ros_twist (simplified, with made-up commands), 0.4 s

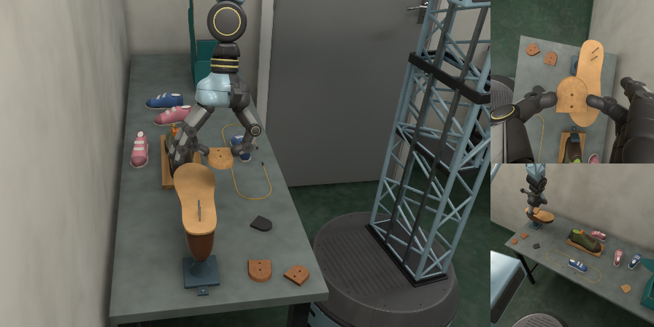R 723 224 257, 14 33 -93, 99 -7 13, 48, tips 0 -37 159, 30 95 176, 0 34 161, -30 99 175. Camera 965 1056 818, -28 -78 -56, -95 32 4

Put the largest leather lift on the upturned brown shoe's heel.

twist: {linear: {x: 0.041, y: 0.130, z: -0.034}, angular: {x: 0.15, y: 0.24, z: -0.20}}
gripper: {position: 0.033}
thumb: {thumb_x: 0.000, thumb_y: 0.000, thumb_z: 0.000}
index: {index_x: 0.000, index_y: 0.000, index_z: 0.000}
middle: {middle_x: 0.000, middle_y: 0.000, middle_z: 0.000}
ring: {ring_x: 0.000, ring_y: 0.000, ring_z: 0.000}
